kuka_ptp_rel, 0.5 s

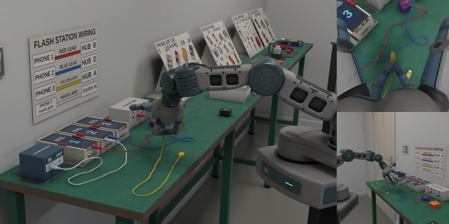R joints -97 134 59 48 49 45 156, 373 -333 83, -13 -57 -81, -57 71 -41, 117, tips 0 -126 136, 128 0 134, 0 9 153, -9 0 153. Torso joints 568. Base. Camera 1118 1113 645, -45 -84 -29, -89 46 3

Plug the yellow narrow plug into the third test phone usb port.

PTP_REL {A1 14.38, A2 0.37, A3 -11.47, A4 16.60, A5 -27.53, A6 -7.45, A7 -8.19}
GRIP(101.6)
